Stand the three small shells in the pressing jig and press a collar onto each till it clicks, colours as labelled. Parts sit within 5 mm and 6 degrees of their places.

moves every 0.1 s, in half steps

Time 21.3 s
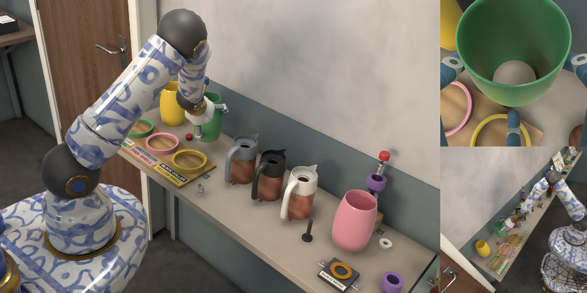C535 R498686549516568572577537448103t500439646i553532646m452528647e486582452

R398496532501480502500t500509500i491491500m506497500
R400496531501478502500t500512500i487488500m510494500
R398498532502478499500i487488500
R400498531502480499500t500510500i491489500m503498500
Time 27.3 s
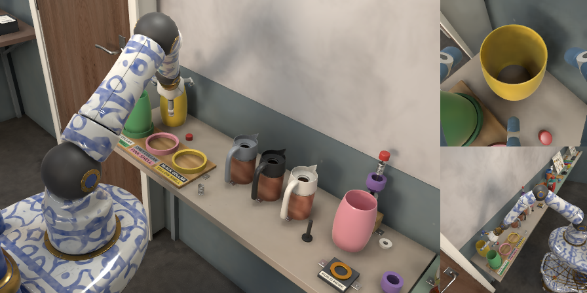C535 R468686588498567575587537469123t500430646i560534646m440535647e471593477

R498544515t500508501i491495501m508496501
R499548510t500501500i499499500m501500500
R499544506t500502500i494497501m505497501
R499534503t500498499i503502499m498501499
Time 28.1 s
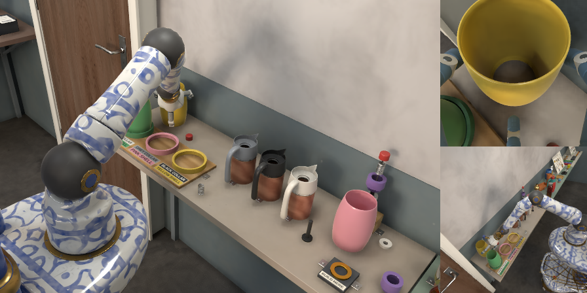C535 R468698590498567575587537469118t500433647i558534647m442534646e473603482

Rt500504500i498499500m503498500
Rt500506500i497498500m505497500
Ri496498500
Ri496498500m505497500
Ri496498500m504497500
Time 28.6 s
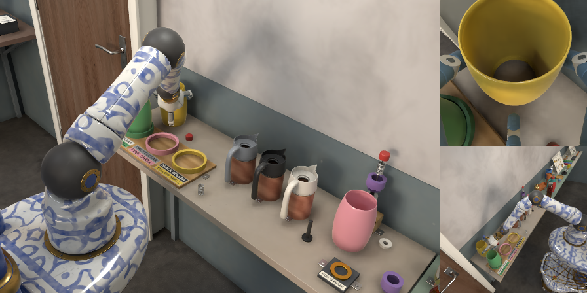C535 R468698590498567575587537469109t500438647i555532647m447531646e474603482

Rt500499500m504497500
Rt500505501i491494501m509495501
Rt500510501i486491501m514492501
Rt500511500m512493500
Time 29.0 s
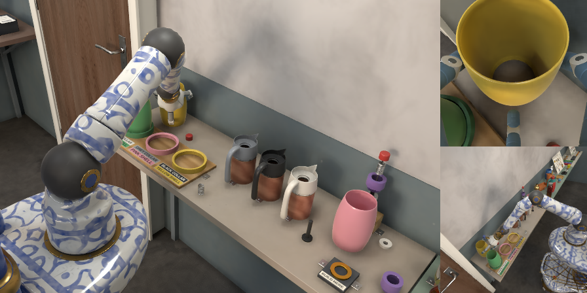C535 R468698590498567575587537469102t500438647i552531647m453527647e474603482

Rt500516499i485489499m512493498
R500502500500500500500t500513499i487489499m506497498
Rt500510500i491491500m501499500
Rt500507500i493492500m498501500
R501498502t500505500i496493500m495502500
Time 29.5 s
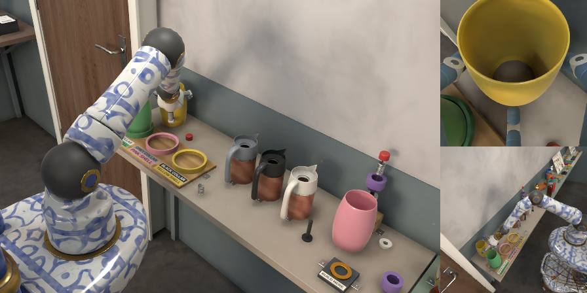C535 R468698590498566575587537469097t500439647i552531647m459524646e474603482

R501488502t500504500i497494500m495502500
R500474500i497495500m497502500
R500456500t500503500m498502500
R500446500i497496500
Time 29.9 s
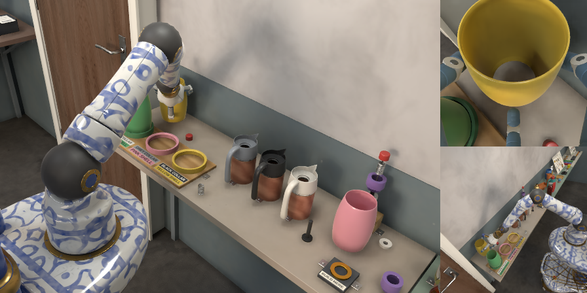C535 R468692590498566575587537469100t500439646i552532646m455526646e472600481

R500452500m498501500
R500466500
R500482500
Ri497497500
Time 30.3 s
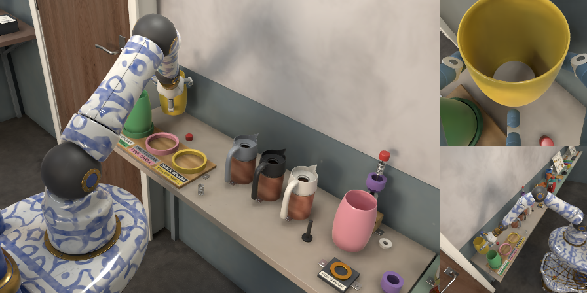C535 R468686590498566575587537469101t500439646i553532646m454527646e470594479

Rt500502500
hold
R501500497
R504498483
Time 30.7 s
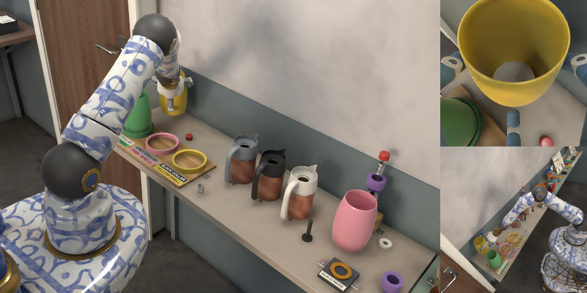C535 R468686589498567575587537469101t500438646i552532646m454527646e470594479

R510498466500502500500m499501500
R515496444
R519496425500504500500
R524496405500504500500
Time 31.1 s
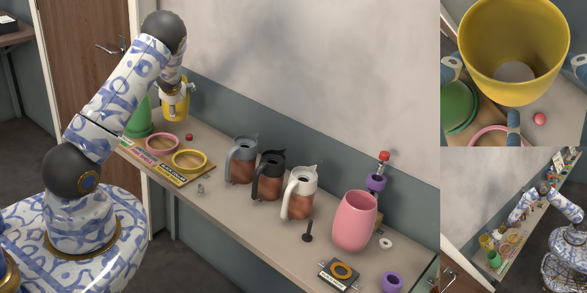C535 R472685576500566575587537467102t500438646i552532646m453527646e475590471

R528496396501504502500
R528496393501504502500
R527496392500504500500
R527496392500504500500t500503500
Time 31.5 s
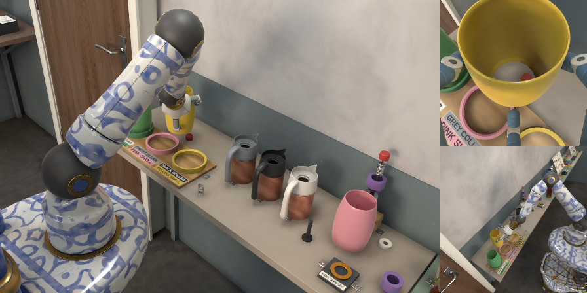C535 R477685554503566575586537464102t500438646i552532646m453527646e485584455

R527496392498504501500e525476419
R528498393499504503500i498496500e521478416
R526500394499504503500m501499500e521484416
R525504403500504500500t500504501i497495501e522492421
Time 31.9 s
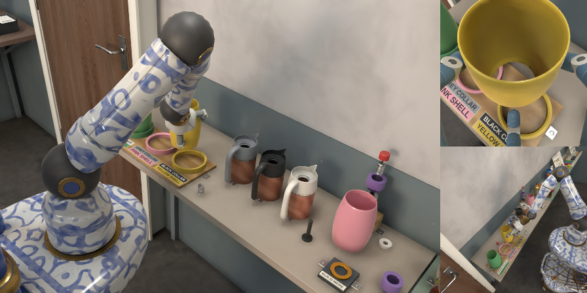C535 R483685532505566575584538461102t500438646i552532646m453527646e490579438

R522508418500504500500e519498432
R515514444
R510516466
R503512486t500505500i496494500m502499500
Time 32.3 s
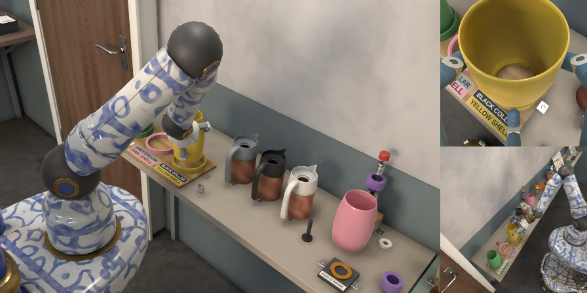C535 R486687521506566575584538460101t500439647i552532647m454527646e494580428

Ri495493500m503498500
hold
Ri496494500m501500500
R502502499t500504500i497495500m499501500
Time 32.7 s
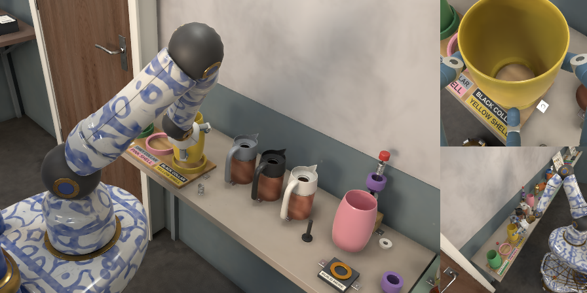C535 R486688521506566575584538460099t500439647i552532646m456525646e494581428

R503512501503500501500t500503500i497496500m498501500
R504522502i497496500m498501500
R504528502503500501500m498501500
R501526502502500499500t500503500i498496500
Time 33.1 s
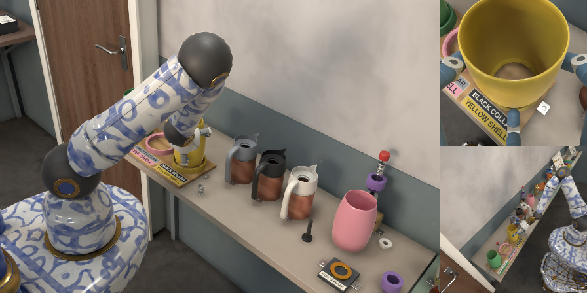C535 R487692521506565576584539461101t500439646i552532646m454527646e498585429

R499526498
R499524498
R499514498
R500504500t500502500
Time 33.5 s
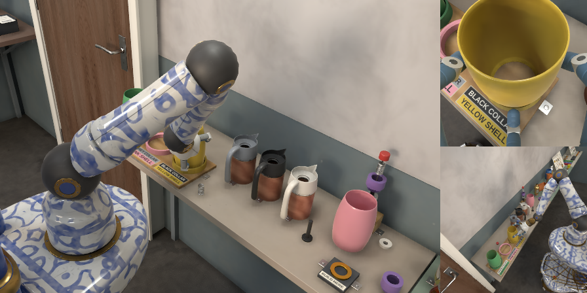C535 R487696521506564576584538461102t500439646i553532646m454527646e501589431

hold
R500500500
Ri498498500
Rt500501500i499499500
Rt500499500i500501500
Ri501501500m499501500
Rt500498500i502501500m498501500
Rt500497500i503501500m497502500
Rt500495500i505502500m493504500
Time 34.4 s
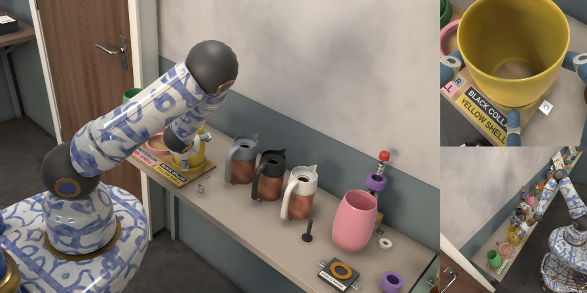C535 R487696521506565576584538461105t500437646i554533646m453528646e501589431

Rt500494500i506503500m489506500
Rt500497500i503501500
hold
hold
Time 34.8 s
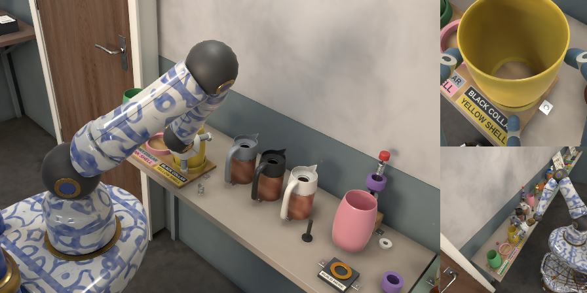C535 R487696521506565576584538461120t500432646i559535646m442534647e501589431

hold
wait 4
R500484500t500497500i502501500m497502500
R503464498500502500500
R517446485500506500500
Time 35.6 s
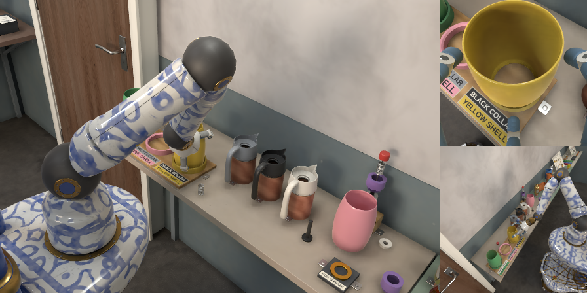C535 R487693521507565576583538460124t500429646i560535646m440535647e499586429

R530438469500510500500
R552448447500518500500
R566466431500524500500
R576484425500526500500
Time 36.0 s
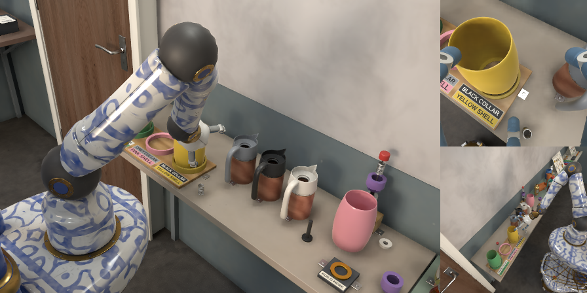C535 R495683513514565575579538452126t500429646i561535646m439535647e491577416

R579494423498528501500
R579500423498528501500
R580502425500528500500
R584502427500528500500
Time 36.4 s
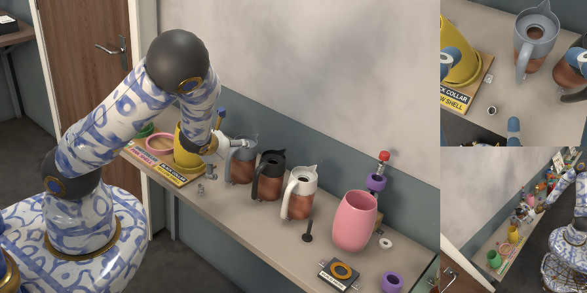C535 R514682494529565570567538436126t500429646i561535646m439535647e488576403

R585502429498528501500
R587502432498530501500
R589504435498530501500e495500484
R592502439499528498500e499500491
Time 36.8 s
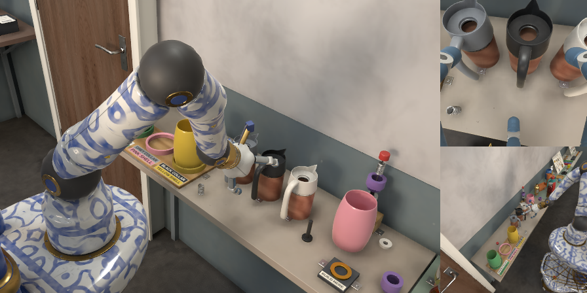C535 R532683480542566562552539424126t500429646i561535646m439535647e487577395

R594502439497528499500e501502494
R595502441498530501500e505506497
R596502443497530499500e509508504
R596502446499528498500e512508512
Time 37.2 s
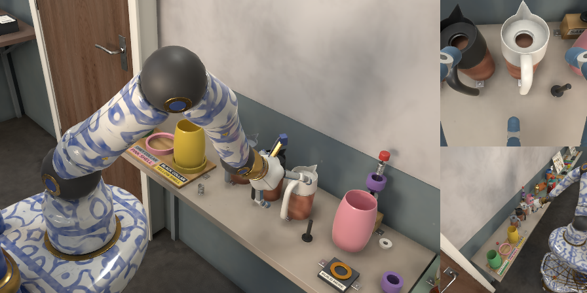C535 R553683466554567552535538414126t500429646i561535646m439535647e488578394

R597502447499528498500e516508518
R598502449497528499500e519510523
R599502451498528501500
R590502456498528501500
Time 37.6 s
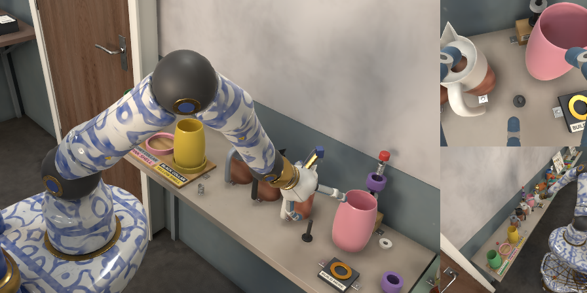C535 R571684456562567541520538410126t500429646i561535646m439535647e492581396

R580502462497524499500
R559500473499518498500
R539500483499512498500
R518500491
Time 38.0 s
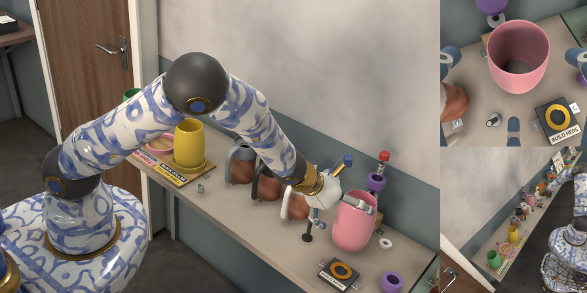C535 R586684448567567531505538407126t500429646i561535646m439535647e495583401

hold
hold
hold
hold
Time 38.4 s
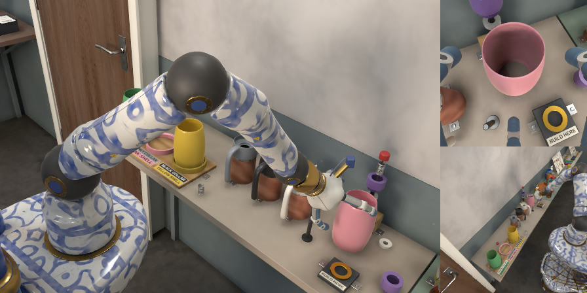C535 R587684448568567530505537407126t500429646i561535646m439535647e496583402

hold
R507508503
R513520506t500504500i497498500m502499500
R517534508t500505501i495497501m503498501
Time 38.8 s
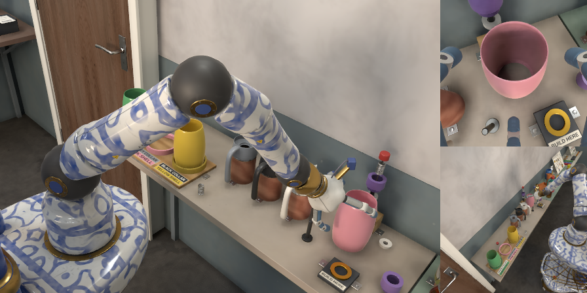C535 R589687449568567530505537407123t500430646i560535646m439535647e497585402

R517542508t500509501i490494502m509495502
R511546507t500500501i498499500m501499500
R507544503t500503501i495497501m505497501
R503536501t500497499i504502499m498501498
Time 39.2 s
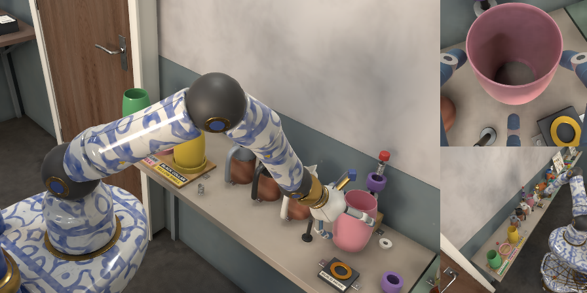C535 R591696450568567530505537407112t500435648i554531647m444532648e503592403

R500526500t500499499m498501499
R498514501
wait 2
Rt500505500i497498500m502499500
Rt500507500i495497500m504498500
hold
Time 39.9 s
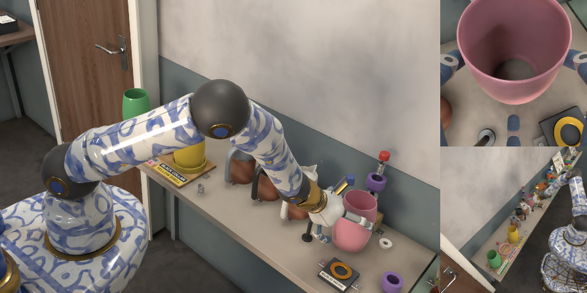C535 R591699450568567530505537407112t500437647i555532646m444533647e505595402

Ri495497500m504498500
Rt500497500i499500500m504497500
Ri499499500m501500500
Rt500503501i494496501m505497501
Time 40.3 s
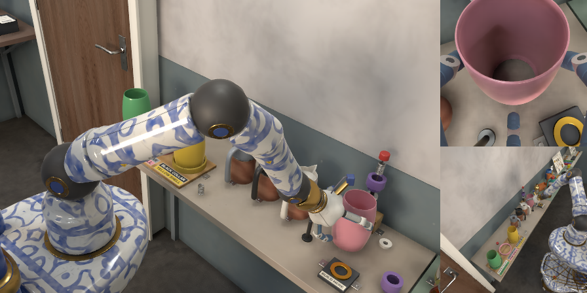C535 R591699450568567530505537407108t500436647i554531646m448530647e505595402

Rt500511500i486491500m512493500
Rt500514501i482489500m516491500
Rt500513500
Rt500514500i484488499m508495499
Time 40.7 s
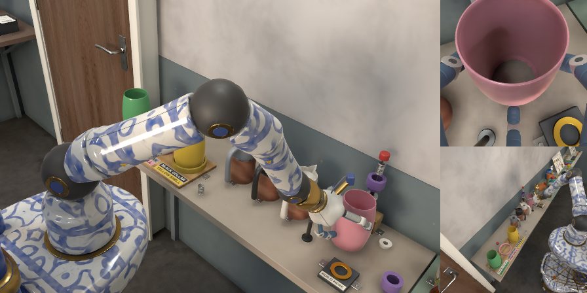C535 R591698450568567530505537407095t500438647i550531646m460523647e505594402

Rt500510500i488490500m500500499
Rt500508500i492491500m497502500
R500500500t500505500i495492500m494504500
R500488500i496493500m494503500
R500474500t500504500i496494500m495503500
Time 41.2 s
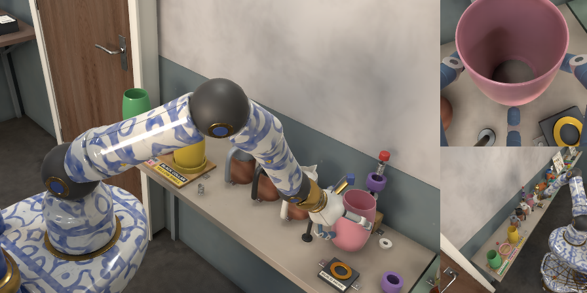C535 R591698450568567530505537407099t500438647i551531646m456526647e504594402

R500456500t500504500i497495500m496502500
R502446499t500503500
R502452499m498501500
R500466500i497496500m498501500
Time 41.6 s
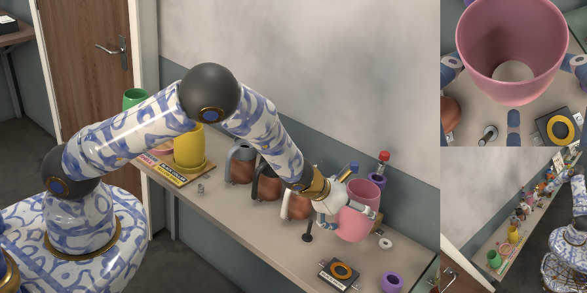C535 R591688450568567530505537407102t500438646i551531646m453527647e500587403

R500482500
Ri498496500
hold
Rt500504501i496494501m501499500
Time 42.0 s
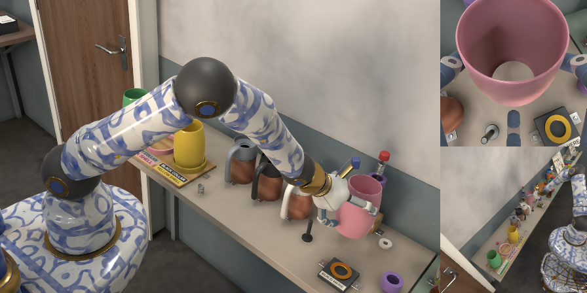C535 R591686450568567530505537407103t500438646i551532646m451528647e499586404

R500498500t500506501i494493501m503498500
R500484500
R498466501t500507500i493492500m504498500
R491442505500498500500i494492500m502499500
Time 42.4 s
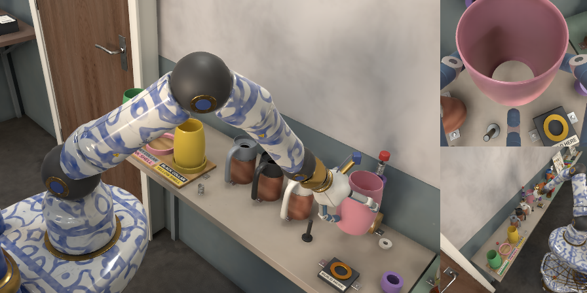C535 R591683450568567530505537407100t500438647i551531647m454526647e497584404

R482424513500496500500t500506500i495493500m501500500
R465416527500490500500t500504500i496494500m498501500
R445422541500486500500i497495500
R428436551500482500500m497502500
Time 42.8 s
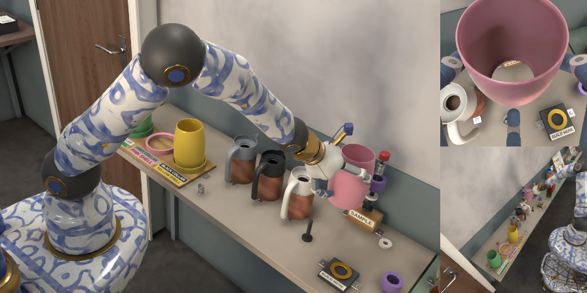C535 R582665457565567535512537408101t500438646i551531646m454527647e486574405

R419452559500478500500t500503500
R416464561501476502500i497496500m498501500
R414470562501476502500
R413472565502476499500
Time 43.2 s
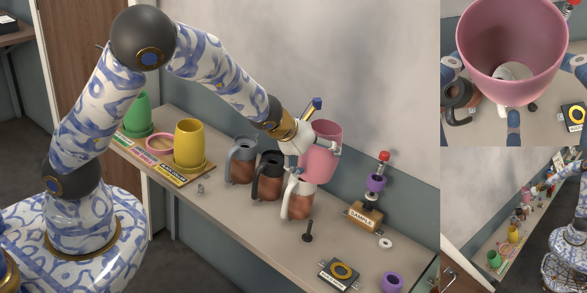C535 R564658470559567545526537411103t500437646i551531646m452528647e475567404

R412472566502476499500
R412474566501476502500t500504500i497495500
R413476565501476502500i496494500m501500500
R412480566502474499500
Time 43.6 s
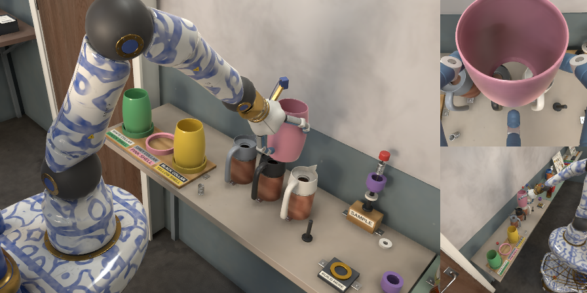C535 R548653482552567553539537416102t500438646i551531646m452528647e467563404

R411482565502474499500t500505501m501499500
R411482565503476501500m501499500
R412486566501476502500
R412488566501474502500
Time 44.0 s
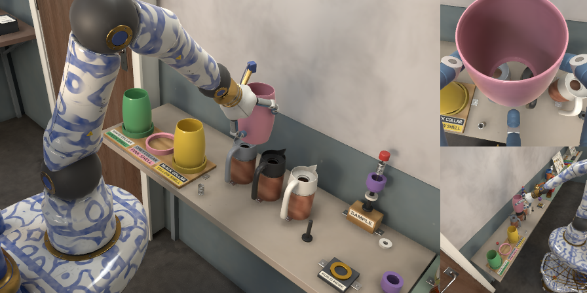C535 R527650498541567562555537425102t500438647i551531646m453527647e462561405

R410490567503474501500
R410494567503476501500t500504500i497495501
R410496567502476499500m499500500
R412500566500474500500
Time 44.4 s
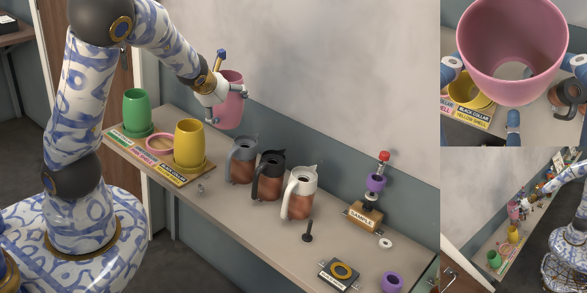C535 R510649510531566568565537434102t500438647i551531646m453527647e460560409

R413502565500474500500t500504500i496494500m501500500
R412504566501476502500t500505500i494493500
R412506566501476502500t500506500m502499500
R411506565500476500500
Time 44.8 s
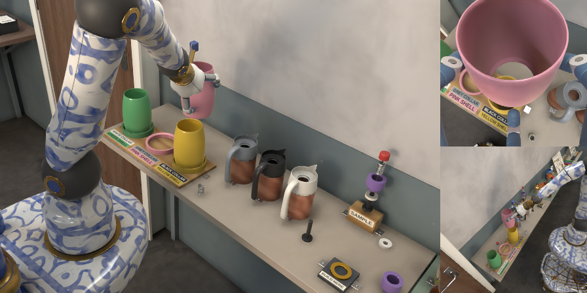C535 R489650526517566573577537448101t500438646i551531646m454527647e461560416

R413508565502476499500t500505500i496494500m500499500
R413518565503476501500t500504500m499501500
R417534560501478502500i497495500m498501500
R429556553500480500500t500503500e524522577
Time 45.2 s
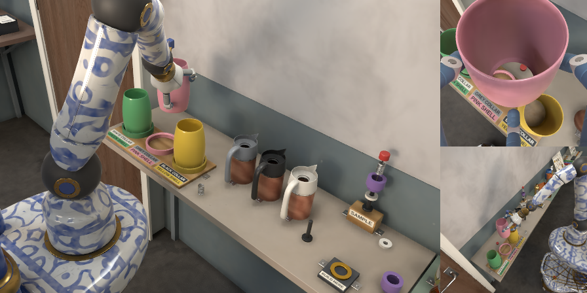C535 R471655540505566575584537461101t500438646i551531646m453527647e464562428

R440578544500484500500t500503501i497496500m498501500e533532583
R458598528500490500500e547544584
R477606512500494500500e556554579
R489600502t500504500i497495500e555556567
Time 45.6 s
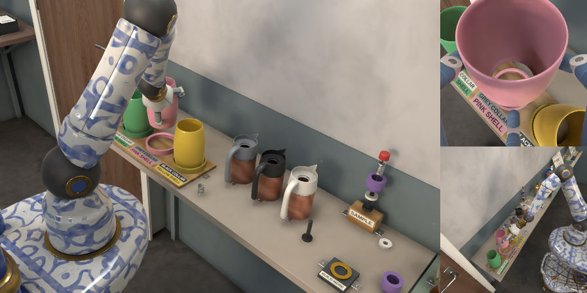C535 R464675545500566575587537467103t500437647i551531646m452528647e473570445

R497586499t500506500i496494500m502499500
R499564498i495493500m503499500
R499542498
R499520498m501499500
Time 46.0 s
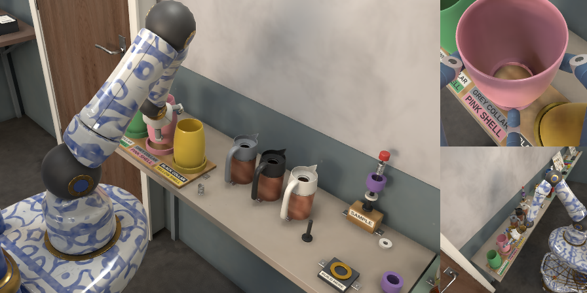C535 R463688545500566575587537467101t500438646i551531646m454527647e481580454

Rt500505500i496494500m499500500
Rt500504500i497495500
Rm498501500
Rt500503501i497496501
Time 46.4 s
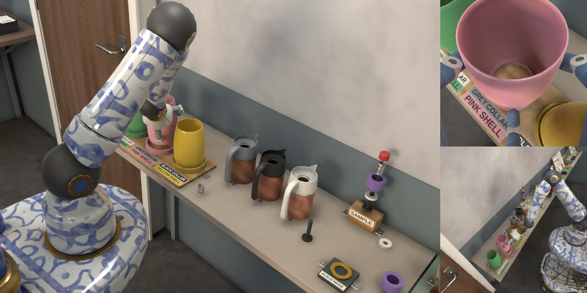C535 R463688545500566575587537467101t500438646i551531646m453527647e481580454

Rm498501500
R500506500502500499500
R498516501504500500500t500504500i496495500m500501500
R497526499507500500500t500507500i493493500m504498500
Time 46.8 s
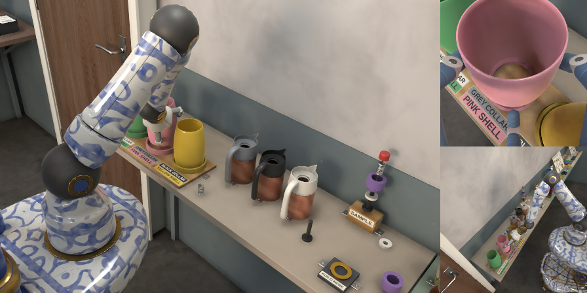C535 R463690545500564576587538468102t500438647i551531647m452528647e482582455

R499528498t500508500i492491500m506497500
R499526498m505497500
R500524500t500506500i494492500m501499500
R500520500t500505500i496493500m498501500
